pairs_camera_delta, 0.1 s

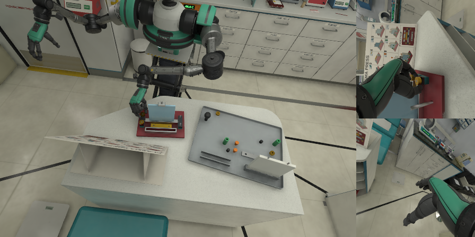R -657 -339 942, -8 54 84, -45 73 -51, 96, tips 15 -12 123, 21 106 124, 4 106 125, -13 107 122, -28 104 102. L -189 -26 978, 30 82 48, 72 -53 45, 14, tips 15 -26 124, 15 -67 126, 6 -44 74, -10 -41 66, -21 -39 60. Base. Camera 868, 8 -55 -83

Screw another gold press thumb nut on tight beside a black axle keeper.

R: position x=+0 y=+0 z=+0 thumb thumb_x=+0 thumb_y=+0 thumb_z=+0 | L: position x=+0 y=+1 z=+1 grip=-5 thumb thumb_x=+0 thumb_y=-3 thumb_z=+0 index index_x=+0 index_y=+5 index_z=+0 middle middle_x=+0 middle_y=+0 middle_z=+0 ring ring_x=+0 ring_y=+0 ring_z=+0 little little_x=+0 little_y=+0 little_z=+0 | base forward=+0 left=+0 turn_left=+0.0
